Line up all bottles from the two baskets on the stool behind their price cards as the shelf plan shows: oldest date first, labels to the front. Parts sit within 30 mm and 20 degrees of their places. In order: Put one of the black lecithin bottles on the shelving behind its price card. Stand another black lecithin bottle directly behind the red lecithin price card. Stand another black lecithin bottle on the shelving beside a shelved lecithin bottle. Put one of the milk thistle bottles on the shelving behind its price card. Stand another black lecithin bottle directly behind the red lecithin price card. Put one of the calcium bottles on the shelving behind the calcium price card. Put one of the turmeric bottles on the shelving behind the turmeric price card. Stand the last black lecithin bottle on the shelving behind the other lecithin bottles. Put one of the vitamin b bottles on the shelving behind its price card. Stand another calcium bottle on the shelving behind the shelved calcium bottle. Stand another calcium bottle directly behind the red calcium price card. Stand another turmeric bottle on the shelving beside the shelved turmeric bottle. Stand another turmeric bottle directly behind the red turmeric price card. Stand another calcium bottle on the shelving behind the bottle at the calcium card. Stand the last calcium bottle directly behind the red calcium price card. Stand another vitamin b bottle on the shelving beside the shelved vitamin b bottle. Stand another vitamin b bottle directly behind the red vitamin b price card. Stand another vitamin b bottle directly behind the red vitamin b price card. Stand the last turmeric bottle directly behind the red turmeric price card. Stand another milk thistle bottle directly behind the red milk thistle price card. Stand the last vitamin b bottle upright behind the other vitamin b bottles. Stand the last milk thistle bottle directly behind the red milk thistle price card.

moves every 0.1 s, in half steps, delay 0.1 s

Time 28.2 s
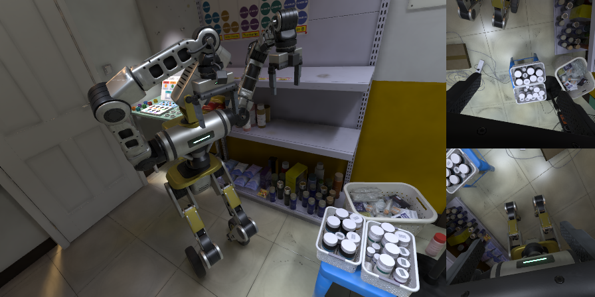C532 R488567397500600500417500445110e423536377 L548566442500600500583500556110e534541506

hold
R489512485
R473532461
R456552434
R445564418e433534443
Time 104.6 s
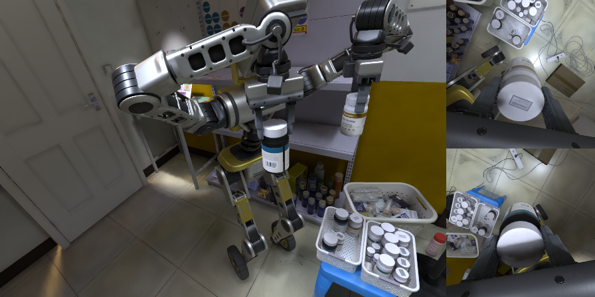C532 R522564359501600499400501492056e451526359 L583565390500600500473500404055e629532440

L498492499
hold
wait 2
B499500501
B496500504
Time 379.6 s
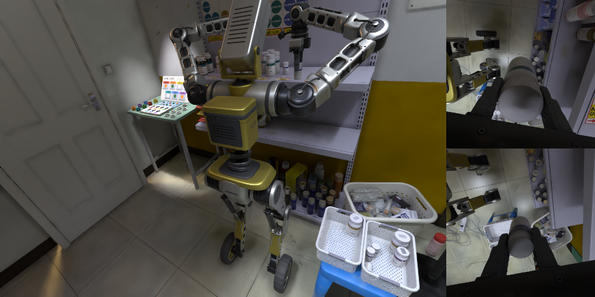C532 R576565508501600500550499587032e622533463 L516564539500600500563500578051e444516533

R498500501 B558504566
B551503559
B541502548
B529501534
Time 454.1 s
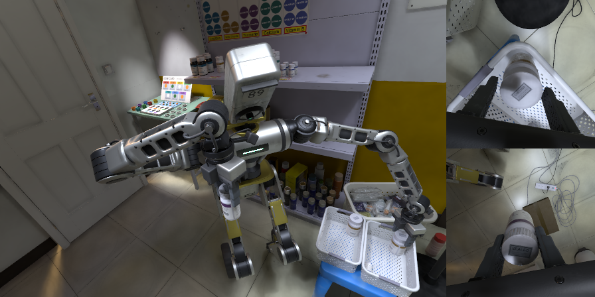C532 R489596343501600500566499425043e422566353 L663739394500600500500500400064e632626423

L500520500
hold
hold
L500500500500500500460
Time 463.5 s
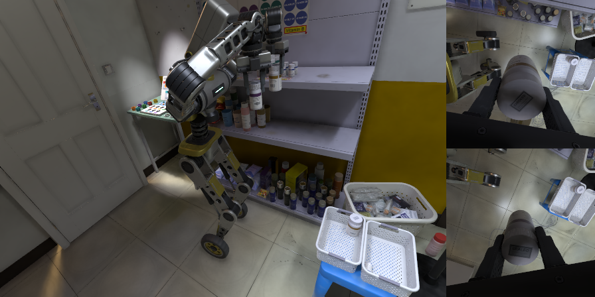C532 R521563439500600500600500508043e470533391 L550565500500600500580500440056e551528568

B505500564
L500500500 B505500569
B505500573
B505500576
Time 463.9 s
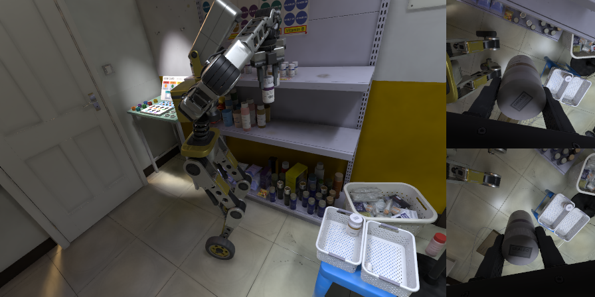C532 R537563454500600501595500530043e500533396 L550565520500600500591500460056e535528588

B505501579
B505501582
B505500584
B505500585
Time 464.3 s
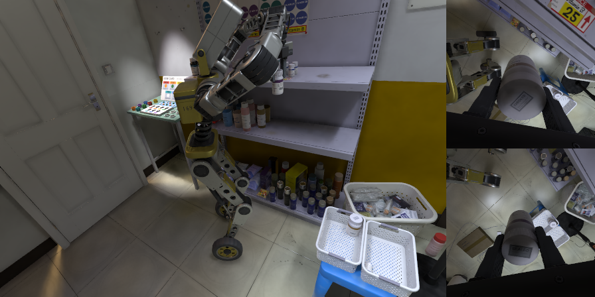C532 R549563474500600500585500553043e527533409 L546565541500600500599500483056e515528603

B506501585
B506501585
L500500502 B506500585
B505500584
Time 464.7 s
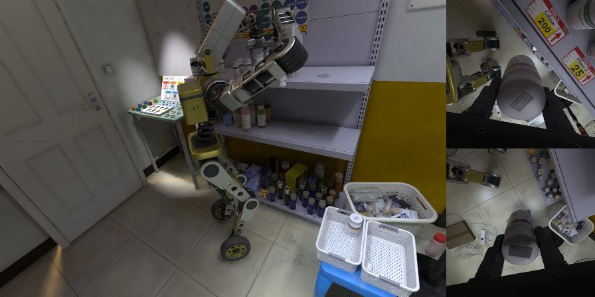C532 R556563497500600500569500572043e552533429 L537565561500600500600500508056e491528614

B505500583
B505501580
B506500577
B505500574
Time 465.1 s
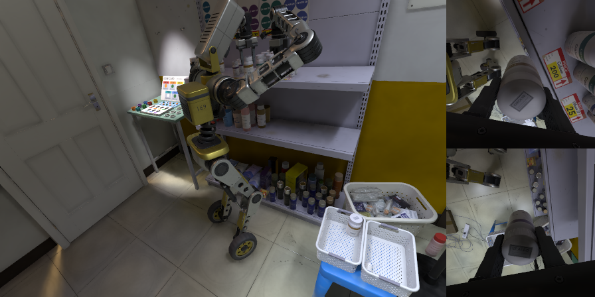C532 R558563520500600500550500587043e570533453 L523565578500600500595500532056e466528617

B505500571
B504501566
B504500561
B504500557
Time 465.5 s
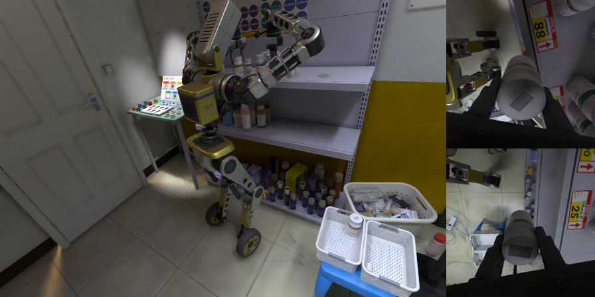C532 R554563539500600500531500595043e580533475 L509565588500600500586500550056e445528616

L501498498 B504500551
B503500545
B502500539
B502500533
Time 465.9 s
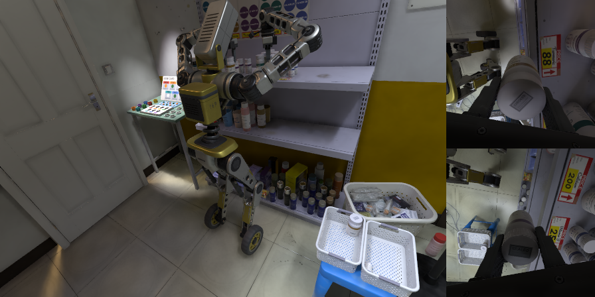C532 R550563551500600500518500598043e584533492 L498565594500600500579500562056e431528612

B502500526
B501500519
R502500499 L502500499 B501500512
hold
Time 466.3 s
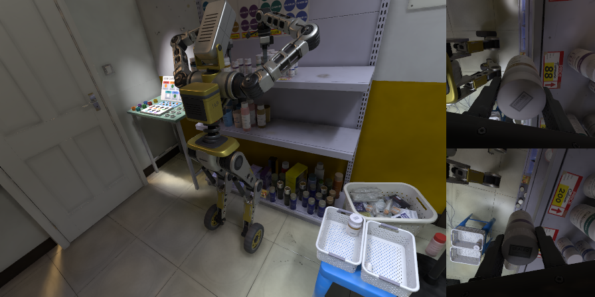C532 R548563556500600500512500599043e585533498 L493565596500600500575500566056e426528611

hold
hold
hold
L500498500
hold
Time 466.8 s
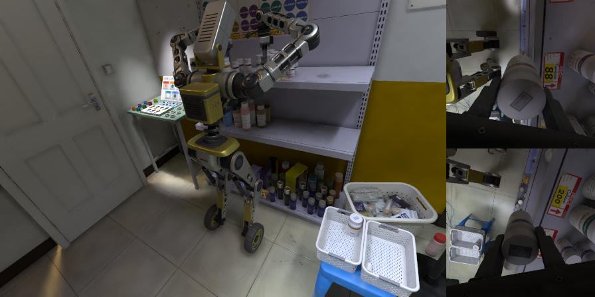C532 R548563556500600501512499599043e585533499 L493565596500600500575500567056e425528610

hold
R487500530 L500500500500540500500
R476502561 L500500500500582500500
R463506591499502498500 L500500503500598500500
R457506605e448484594 L498500501498598501500e508516511
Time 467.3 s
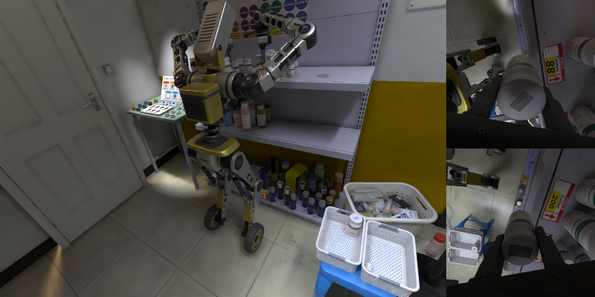C532 R544564565500600500512500599043e581532510 L494565596500600500594500534056e427531613

R452504612500502500500e438486597 L499500498500598500500e502504503
R453504613e430494596 L499498498500598500500e500502500
R453506613502502499500e422502592 L500498500500598500500e499498498
R453508613e412510589 L500500500500598500500e500502500
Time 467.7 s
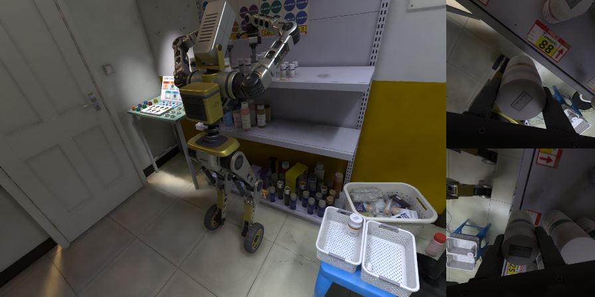C532 R535565585500600499513501599043e570530526 L493565596500600501596501471056e427532613

R453518611503502500500e407518586 L500500500500598500500e500500500
R457528603503502500500e404528578 L500500500500598500500e501502502
R468538577e426532558 L500498500498598501500e500498500
R479544551e455530537 L500498500498600501500e500500500
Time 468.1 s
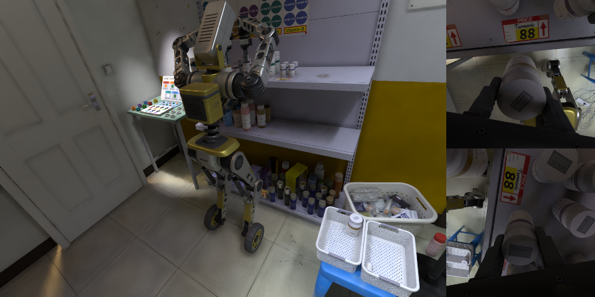C532 R525568608500600499515501599043e549534544 L493565596500600501553501415056e427532613

R491540527 L502498499500600500500e499498498
R497530510 L502500499500592500500
R500516503 L500500500500558500500
L500500500
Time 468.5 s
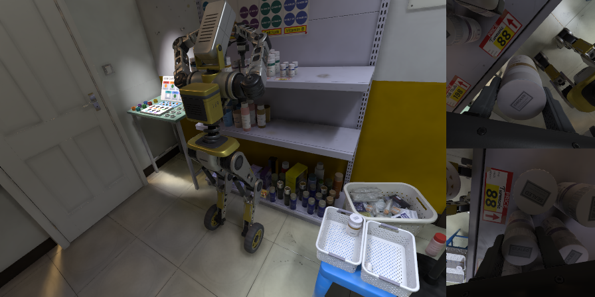C532 R522577615500600500515500599043e544539549 L494565596499600500478500402056e428533614

R500502500
L500500500500500500500
hold
R500502500500502500510
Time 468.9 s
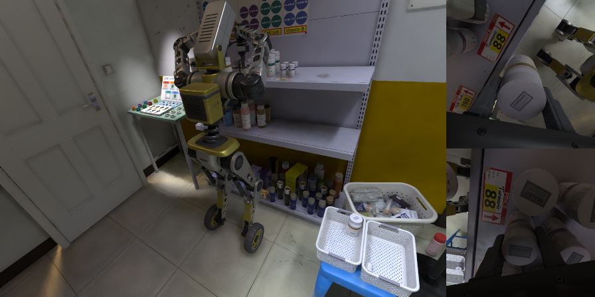C532 R522577616500600500515500599043e544539549 L493565596499600500474500403056e428533614

R500502500500502500506 L500498500
R502494499500500500500 L500498500500494500500
R502464499 L500498500500460500500
R500430497503500500500 L500500500500424500500e488478487
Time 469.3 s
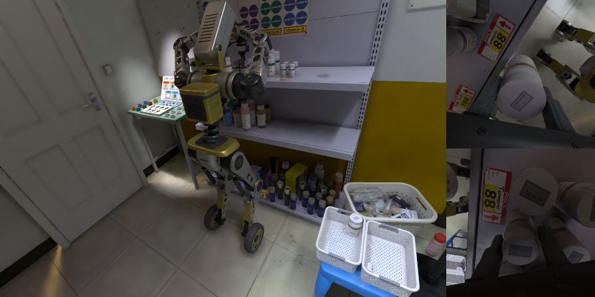C532 R522576615500600500515500599049e544539549 L493565596499600500479500402056e428533614

R503408488507500500500 L499498498500406500500
R511404469510500500500 L499498498502404499500
R522420443510500500500 L500502500500402500500
R531444419507498500500e580454427 L500504503498400501500e491478482
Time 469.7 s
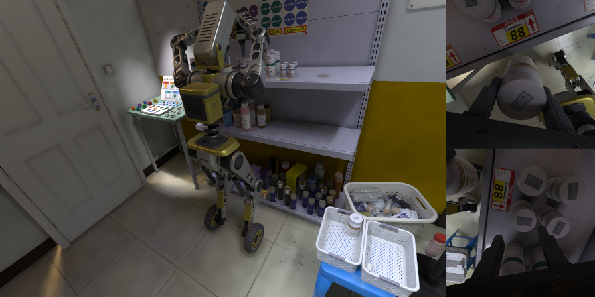C532 R525558610501600504516496599049e545530544 L494563595502600507550505414056e425526609

R540464397506498501500e604462409 L496510505484394502500
R548498388498498501500e607486409 L500500500496402501500
R549518383494498502500e593492404 L502498499500404500500
R548528381491500502500e580496400 L500498500503404500500
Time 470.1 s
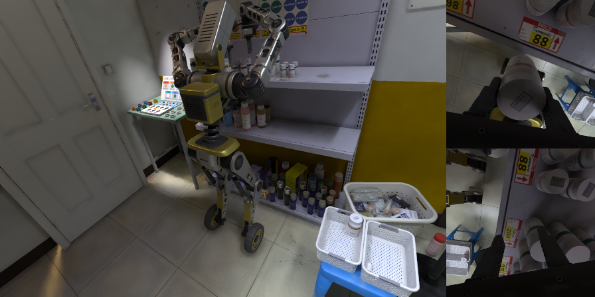C532 R535554587501600506515494599049e566525524 L494565596500600499596500472056e423523606

R546536385491500502500e572508403 L500498500503402500500
R545540388491500502500e567522406 L499498498500402500500
R542540396e556528412 L500500500500404500500
R535536411496500501500e545530423 L500500500500410500500
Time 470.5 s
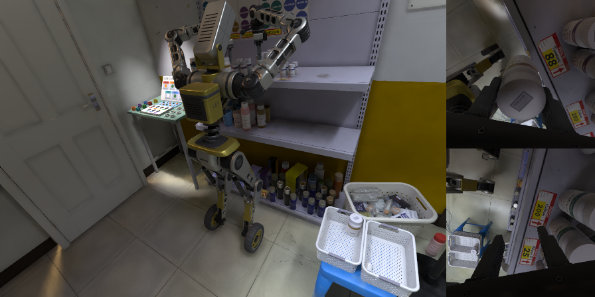C532 R545562563500600501515499599049e580528504 L493565596500600500591500542056e422518601

R520522447496500501500e523518455 L500498500502444499500
R508510481 L500498500502480499500
hold
hold
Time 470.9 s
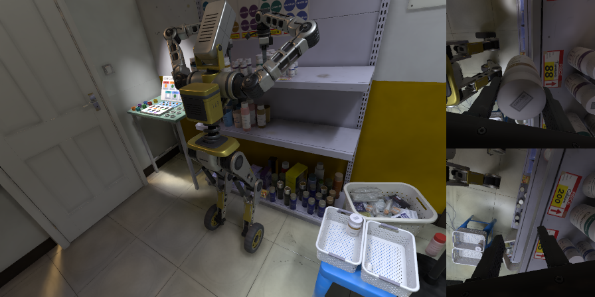C532 R547564557500600500515500599049e584531498 L493565596500600500577500564056e422516599

L495500534498478501500
L490500573498452501500
L485500606500432500500
R498500501 L483502623500422500500e497524525
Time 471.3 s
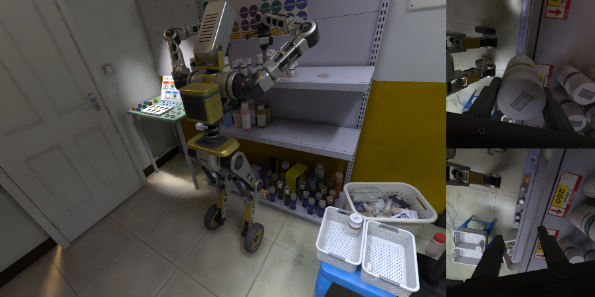C532 R548565557500600499515501599049e584531498 L492565606500600499560501580056e421517600

L479504631501418502500
L477510633501422502500
L482518612503450500500
L486528584503480500500
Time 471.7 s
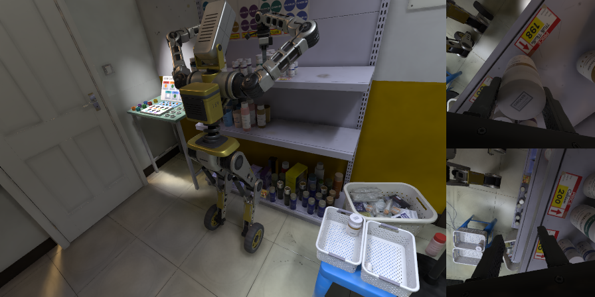C532 R547565557500600499515501599049e584531498 L486567636499600499506501600056e422522606

L491530552
L495528524
L499516506
hold
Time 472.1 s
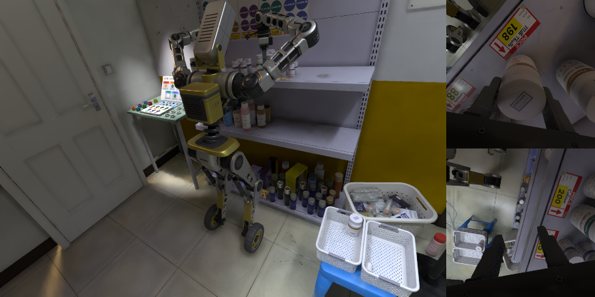C532 R547565557500600499515501599049e584531498 L485573643499600500504500600056e423525608

hold
hold
L500502500499500498510
L500502500499500498506
L500502500500500500500
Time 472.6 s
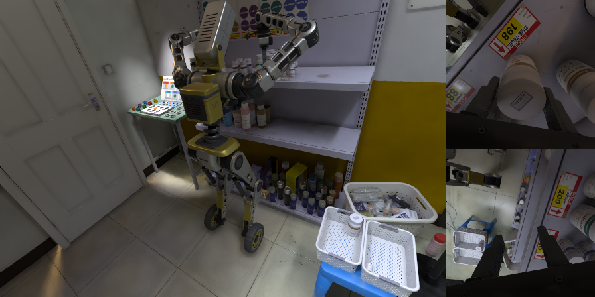C532 R547565557500600499515501599049e584531498 L485573643500600499504501600062e422525608

hold
L502482499
L500450497
L502426489500508497500
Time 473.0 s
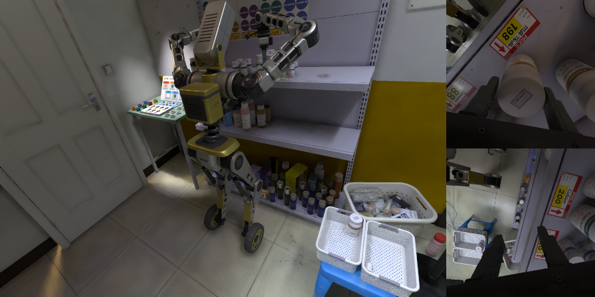C532 R547565557500600499515501599049e584531498 L485568643499600500504500600062e423524607

L505418474500524497500
L508430454500538500500
L510454434501550502500
L513482415500560500500
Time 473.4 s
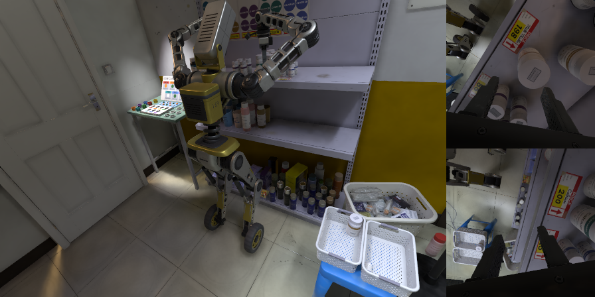C532 R547565557500600499515501599049e584531498 L487554633500600500529500596062e424520604

L514508399500568500500
L517526390500574500500e481496492
L517538387500578500500e489498496
L516542395498574501500e497502502
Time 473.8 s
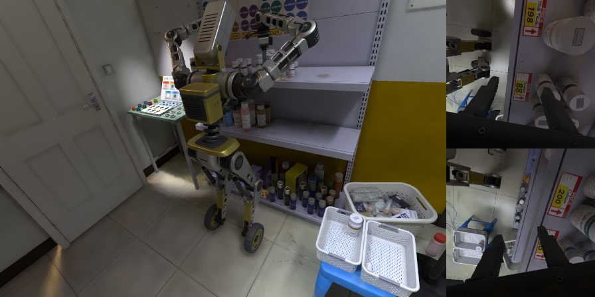C532 R547565557500600499515501599049e584531498 L491558611500600501574499567062e421519602

L514542406497566500500e506504505
L510532434497548500500
L506516468
hold
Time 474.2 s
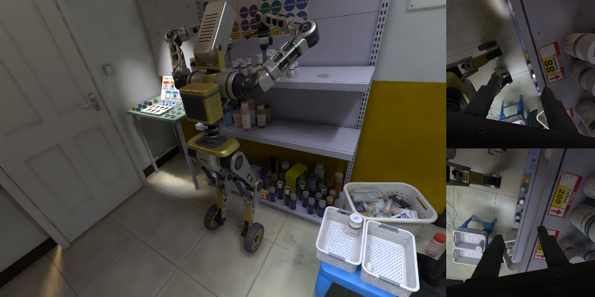C532 R547565557500600499515501599049e584531498 L493564597500600500593500537062e422520603

L500500500500500500500
hold
B498500498
B494500491
B487500482
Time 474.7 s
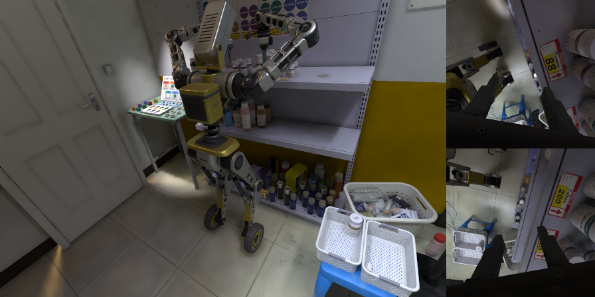C532 R547565556500600499515501599049e583531496 L493565596500600500593500537062e422519602

B480501472
L500498497 B473501462
R500498497 B467501454
B462502446
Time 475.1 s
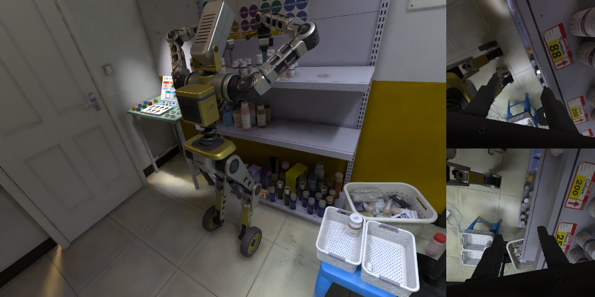C532 R546565542500600499525501597049e574531476 L496564586500600500596500528062e426519598

R500500497 B457502439
L500500500 B452503433
B449503428
B446504423
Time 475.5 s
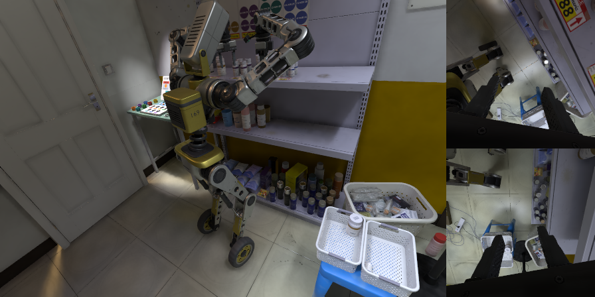C532 R538565512499600500542501591049e553531441 L498564566500600500600500510062e431519590

B444504420
R498498499 B442505418
L498500499 B442505418
B443504419
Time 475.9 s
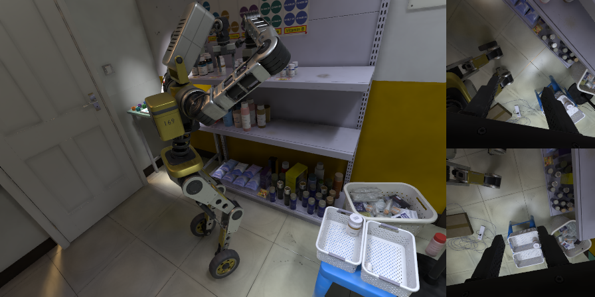C532 R521564478499600500563501578049e517531405 L494564540500600500599500486062e436519579

B444504421
B446504423
B449504427
B453503432
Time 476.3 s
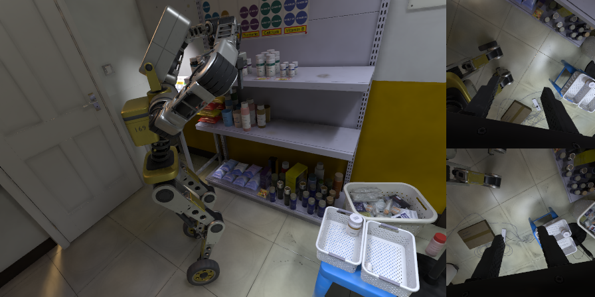C532 R499564452499600500577500563049e486531385 L486564518500600500594500466062e437519571

B457502439
B462502446
R502502502 L500500502 B467502454
B473501462
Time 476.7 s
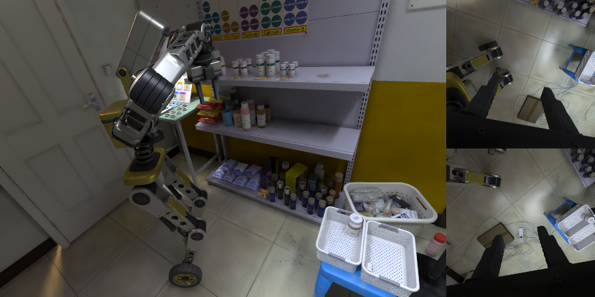C532 R473564432500600500589500546049e444531368 L474564500500600500585500447062e436519560

B480500472
R502500500 B487500481
L502502502 B494500491
R502500504 B501500495
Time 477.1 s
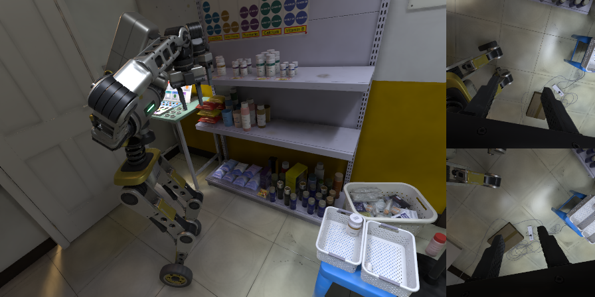C532 R463565427500600500592500540049e433531365 L468564494500600500581500441062e436519558

L502500502 B510500492
B518500483
B527499474
B535499466
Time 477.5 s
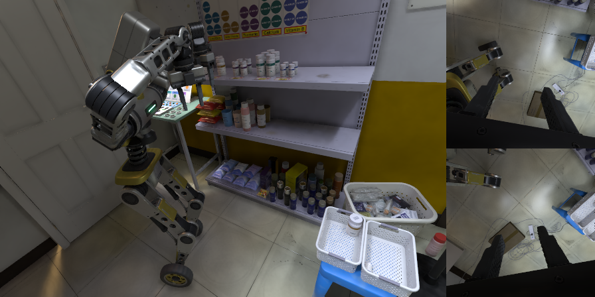C532 R466564424500600500593500536049e434531362 L474564491500600500579500438062e447519554

R502500498 B542498460
B549498453
L502502498 B555497447
R501502498 B560497442
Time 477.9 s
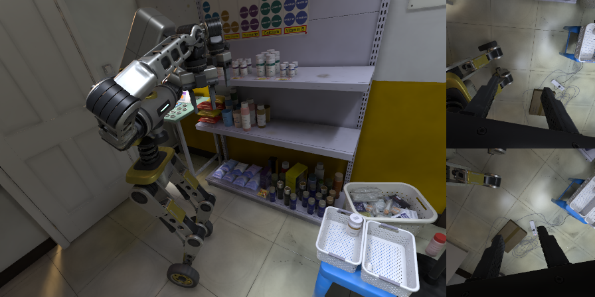C532 R479564410500600500597500524049e440531353 L495564476500600500570500429062e479519542

B564496439
R499500498 B568496436
R499500498 B570496433
B571496432
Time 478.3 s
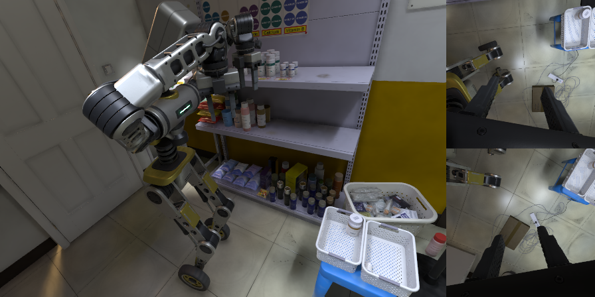C532 R495564388499600500600501505049e445531339 L523565450500600500556500417062e519519517

B571495432
L499498498 B570495433
B568496434
B565497437
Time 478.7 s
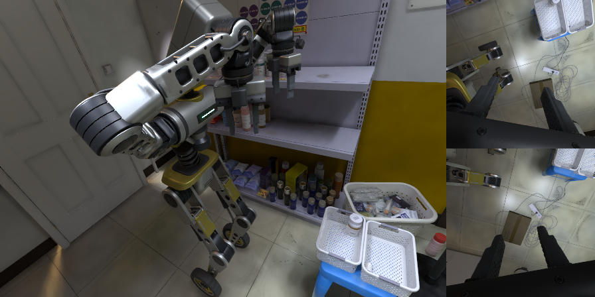C532 R505565365499600500599501488049e448531327 L544565420500600500540500408062e548519491

B561497442
L498500501 B556497447
B550497452
B544498458
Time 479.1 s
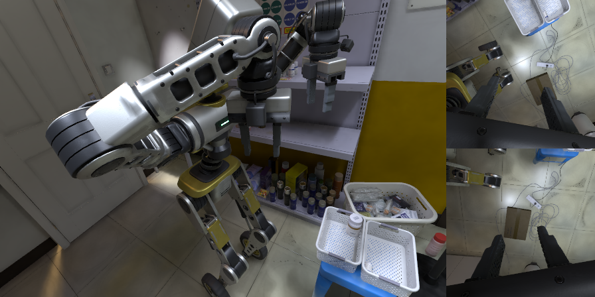C532 R512565337499600500595501469049e448531310 L561565384500600500521500402062e581519450

B536499465
B528500473
B520500481
R500498503 B512500489
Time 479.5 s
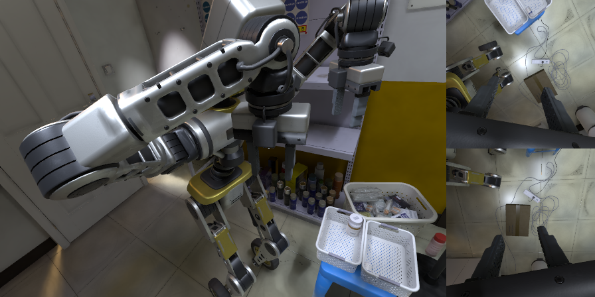C532 R514565324499600501592501460049e447531305 L566565366500600500512500401062e590519434

L500500503
hold
hold
hold
